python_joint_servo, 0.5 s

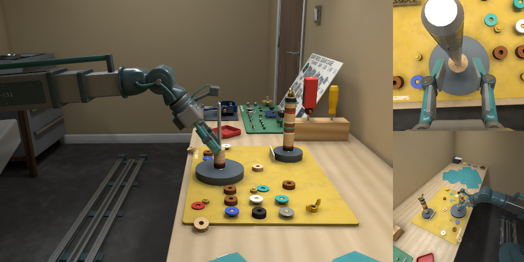R joints 20 94 56 73 0 -57 0, 732 -247 101, 57 -20 -80, -34 -94 0, 42. Torso joints 554. Base. Camera 448 -1092 424, 25 92 -30, 96 -27 -3
arm.servo_j([0.349, 1.636, 0.056, 0.073, 0.005, -0.989, -0.007])
arm.gripper.move(0.042)
torso.move(0.554)
base.move(0.000, 0.000, 0.000)

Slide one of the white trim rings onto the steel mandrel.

arm.servo_j([0.514, 1.641, 0.066, 0.084, 0.123, -1.004, -0.202])
